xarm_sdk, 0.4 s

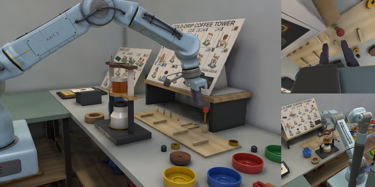R 731 -156 927, 21 -7 -98, -32 -95 0, 31. Camera 115 -840 1146, 48 85 -21, 87 -49 0
arm.set_servo_cartesian([731.1, -155.7, 927.0, -179.8, -12.7, -18.8])
arm.set_gripper_position(368)

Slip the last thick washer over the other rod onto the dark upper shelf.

arm.set_servo_cartesian([736.7, -109.4, 881.2, -179.6, -25.8, -9.5])
